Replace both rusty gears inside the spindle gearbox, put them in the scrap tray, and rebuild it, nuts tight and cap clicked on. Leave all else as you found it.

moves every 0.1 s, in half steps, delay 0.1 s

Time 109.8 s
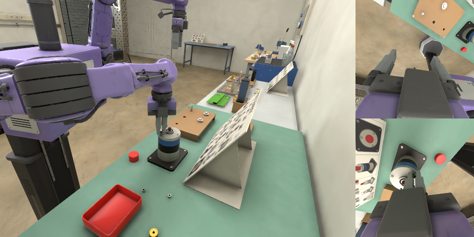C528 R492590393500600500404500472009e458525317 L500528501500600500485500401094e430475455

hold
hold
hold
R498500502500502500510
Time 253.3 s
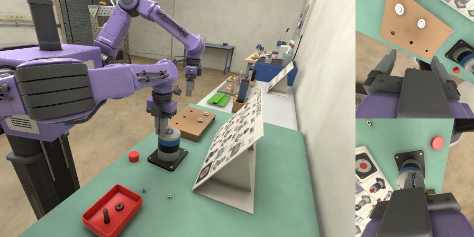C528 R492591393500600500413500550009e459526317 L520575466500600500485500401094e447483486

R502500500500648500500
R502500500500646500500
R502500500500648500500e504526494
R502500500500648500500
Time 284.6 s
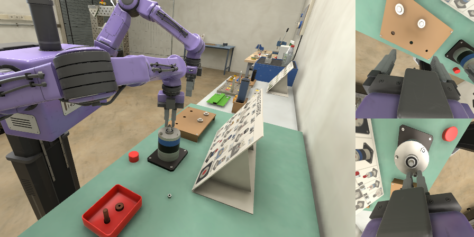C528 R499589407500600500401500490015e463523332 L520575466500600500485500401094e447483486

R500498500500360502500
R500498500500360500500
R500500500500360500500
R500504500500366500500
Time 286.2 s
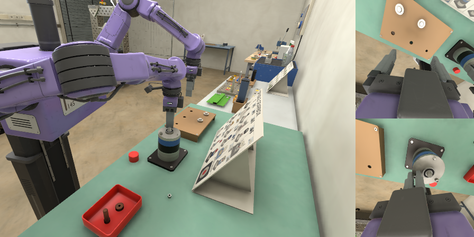C528 R499591407500600500486500401009e462522333 L520575466500600500485500401094e447483486

R500500500500646502500
R500500500500648500500e504518494
R500500500502648500500
R500500500502648500500
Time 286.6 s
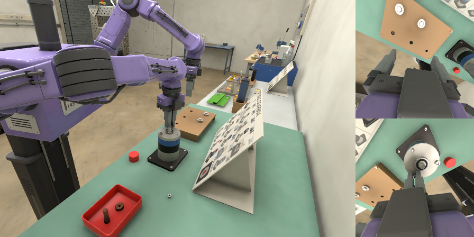C528 R499591407500600500416500446009e463523332 L520575466500600500485500401094e447484486

R500500502500646500500
R500500502500646500500
R500500502500648500500
R502500502500648500500
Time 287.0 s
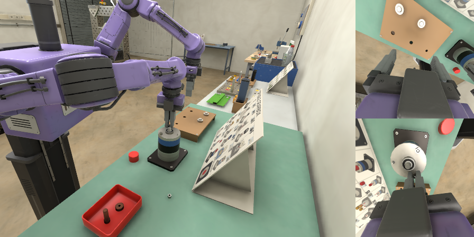C528 R499591407500600500404500529009e463526332 L520575466500600500485500401094e447484486

R502500500500648498500
R502500500500648498500
R502500500500648498500
R502500500500648500500
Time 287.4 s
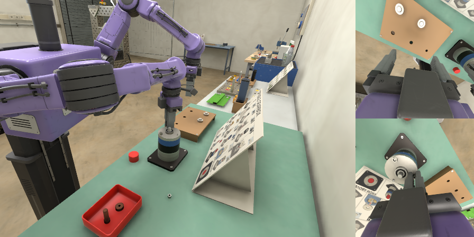C528 R499591407500600500461500592009e464529331 L520575466500600500485500401094e447484486

R502500500500648500500
R502500500500648500500
R502500500500646500500
R502500498500646500500
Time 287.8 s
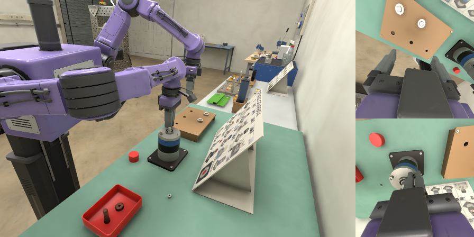C528 R499591407500600500546500589009e464531331 L520575466500600500485500401094e447484486

R502500498500648500500
R502500498500648500500
R502500498500648500500
R500500498500622500500
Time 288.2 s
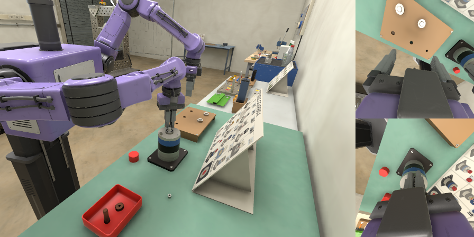C528 R499591407500600500598500522009e465535330 L520575466500600500485500401094e447484486

R500500498500576500500
hold
hold
hold
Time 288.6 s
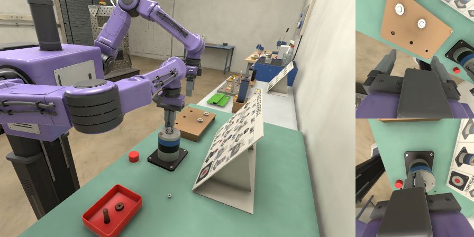C528 R499591407500600500595500468009e465538330 L520575466500600500485500401094e447484486

hold
R500500498500498500510
R500500498500498500506
hold
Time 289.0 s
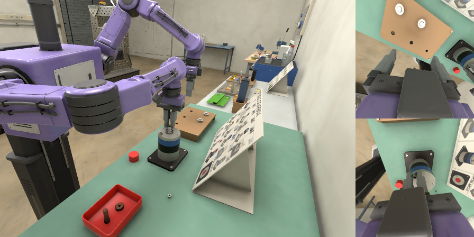C528 R499591407500600500595500468019e465538330 L520575466500600500485500401094e447484486

hold
R500498500500494500500
R500492500500462500500
R500488500500422500500
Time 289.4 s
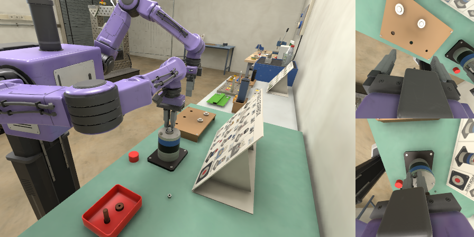C528 R499591407500600500595500470015e465538330 L520575466500600500485500401094e447484486

R500488500500388500500
R498492500500370500500
R498496500500364500500
R498500500500360500500
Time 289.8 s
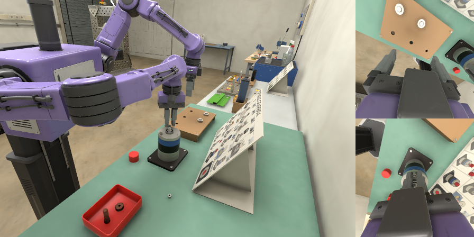C528 R499589407500600500594500533015e465534330 L520575466500600500485500401094e447484486

R500500500500360500500
R500500500500360500500
R500498500500360500500
R500500500500360500500
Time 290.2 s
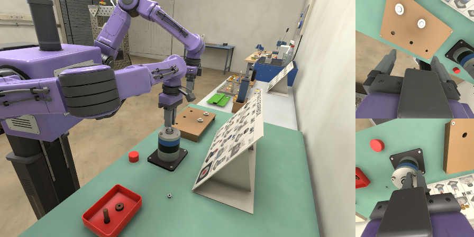C528 R499589407500600500539500592015e464530331 L520575466500600500485500401094e447484486

R500500500500360500500
R500500500500360500500
R500498500502360500500
R500498500502360500500
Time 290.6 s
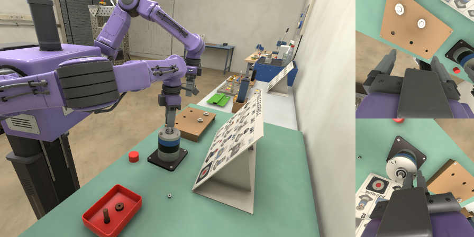C528 R499589407500600500459500591015e464527331 L520575466500600500485500401094e447484486

R500500498500360500500
R500500500500360500500
R500500500500360500500
R500500500500360500500
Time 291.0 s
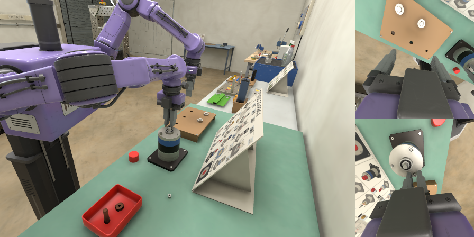C528 R499589407500600500405500531015e463525332 L520575466500600500485500401094e447484486

R500500500500358500500
R500500500500358500500
R500500500500360500500
R500500500500360500500
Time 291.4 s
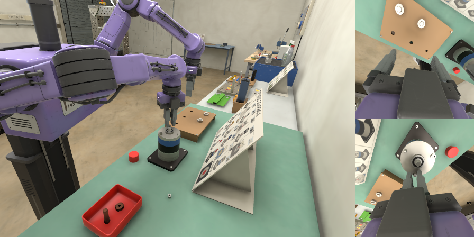C528 R499589407500600500413500450015e462523332 L520575466500600500485500401094e447484486

R498498500500360500500
R498500500500362500500
R500506500500372500500
R500512500500388500500
